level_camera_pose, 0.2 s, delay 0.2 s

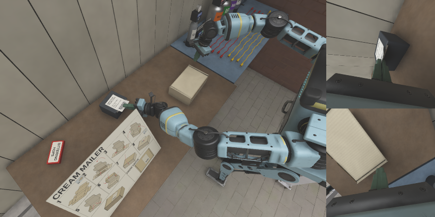R 259 706 802, -13 99 2, -52 -9 85, 0. L -152 774 471, -94 25 24, 24 97 -8, 0. Base. Camera 858, 6 86 51, 100 -7 0
R565676450487599502448491585000 L462693368406525524524597492000 B500500500

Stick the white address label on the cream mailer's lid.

R565676451487599502448491585000 L465692367407526524525596493000
